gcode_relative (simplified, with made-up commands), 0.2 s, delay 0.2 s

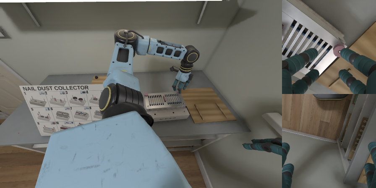R 411 -22 275, 0 0 -100, 0 100 0, 112, tips 19 -66 131, 19 66 131, -19 66 131, -19 -66 131. L 445 407 142, 5 -8 -100, 91 42 1, 32, tips 19 24 131, 19 -24 131, -19 -24 131, -19 24 131. Base. Head 72 49. Camera 78 76 577, 20 63 -75, 95 -30 0

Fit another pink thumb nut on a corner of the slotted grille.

T2 G91 G1 X-3.1 Y0.4 Z-0.2 A0.0 B0.0 C0.4 S31.6
